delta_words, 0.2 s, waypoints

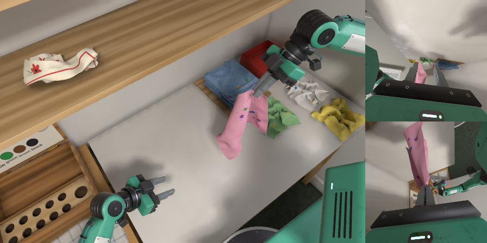R 174 547 483, -59 77 -24, 33 -4 -94, 3. L -105 783 302, 67 57 47, -58 0 81, 42. Base. Camera 938, -5 81 58, 100 7 0

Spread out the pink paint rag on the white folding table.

R left 20 up 19 near 10 ccw 7 tipleft 3 close 3 L right 0 B500500500
